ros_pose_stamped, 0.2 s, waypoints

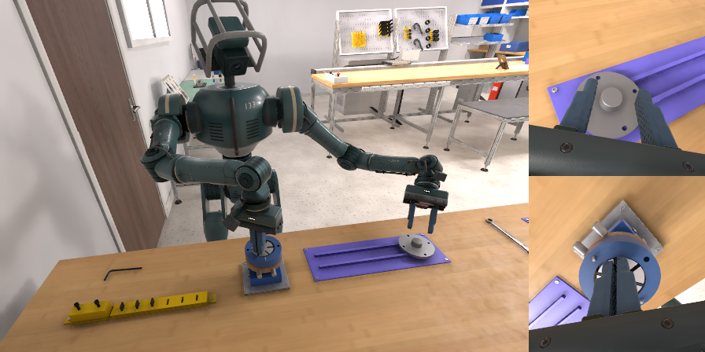R 544 29 129, 0 0 -100, -50 -87 0, 3. L 489 512 77, 68 -47 -56, -58 -82 -1, 42. Base. Camera 1036 -2 604, -87 10 -48, 13 99 -4
right_pose: {position: {x: 0.5438, y: 0.0293, z: 0.1291}, orientation: {x: 0.966, y: -0.260, z: 0.003, w: 0.001}}
right_gripper: {position: 0.0029}
left_pose: {position: {x: 0.4893, y: 0.5119, z: 0.0765}, orientation: {x: 0.842, y: -0.269, z: 0.447, w: 0.138}}
left_gripper: {position: 0.0418}
base: {forward: 0.0000, left: 0.0000, turn_left: 0.000}

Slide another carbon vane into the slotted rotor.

right_pose: {position: {x: 0.5431, y: 0.0299, z: 0.1210}, orientation: {x: 0.966, y: -0.259, z: 0.002, w: 0.001}}
right_gripper: {position: 0.0000}
left_pose: {position: {x: 0.4893, y: 0.5119, z: 0.0765}, orientation: {x: 0.842, y: -0.270, z: 0.446, w: 0.139}}
